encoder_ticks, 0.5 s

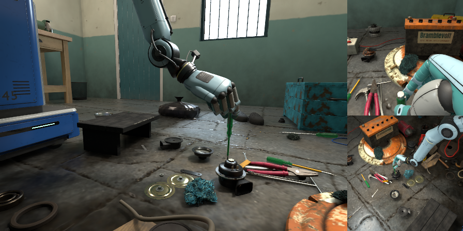R joints -10 72 41 46 9 -31 41, 1059 170 216, 33 45 -83, 87 -50 7, 1, tips 18 43 148, 19 70 149, 8 54 75, -12 51 67, -26 50 60. Camera 1098 -410 308, -35 92 -17, 94 35 1
1929,2871,2517,2568,2149,1691,2512,1,18,43,148,19,70,149,8,54,75,-12,51,67,-26,50,60

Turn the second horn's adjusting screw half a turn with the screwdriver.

1839,2912,2444,2603,2658,1617,2314,0,22,63,141,23,49,141,8,54,75,-12,51,67,-25,49,61
